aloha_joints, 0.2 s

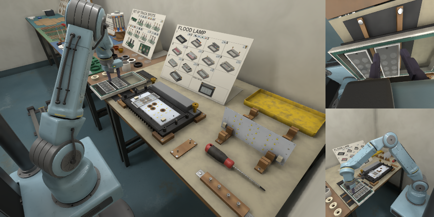R joints -23 34 36 97 -41 66 -41, 411 379 47, 0 0 -100, 100 -1 0, 43. Torso joints 337. Base. Camera 99 -479 499, 48 63 -61, 78 -63 -3
[-0.396, 0.590, 0.629, 1.696, -0.722, 1.158, -0.708, 0.59, 0.337, 0.000, 0.000, 0.000]

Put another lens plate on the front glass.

[-0.391, 0.574, 0.632, 1.691, -0.716, 1.178, -0.717, 0.59, 0.337, 0.000, 0.000, 0.000]
